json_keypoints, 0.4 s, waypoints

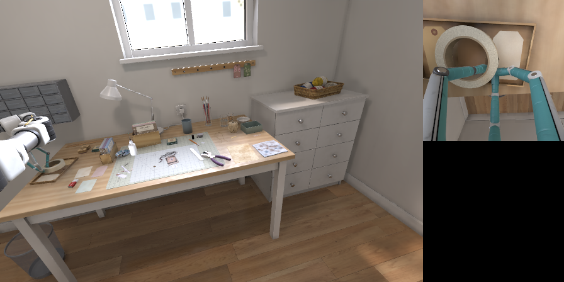R 712 89 42, 5 -5 -100, -82 57 -7, 6, tips 0 -18 197, 3 5 197, -1 5 196. Base. Camera -419 -682 617, 88 -17 -45, -23 -97 -8
{"arm": {"points": [706.2, 94.9, 162.0, 722.9, 81.2, 43.3, 701.5, 96.2, 41.4], "thumb": [0.0, -17.6, 197.5], "index": [3.1, 4.7, 196.7], "middle": [-1.3, 5.1, 195.9]}, "base": [0.0, 0.0, 0.000]}

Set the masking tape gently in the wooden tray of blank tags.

{"arm": {"points": [705.9, 94.1, 141.1, 741.0, 67.7, 24.0, 683.6, 108.1, 18.9], "thumb": [1.0, 29.4, 174.0], "index": [-21.9, -28.2, 174.8], "middle": [10.1, -27.7, 182.7]}, "base": [0.0, -0.2, 0.000]}
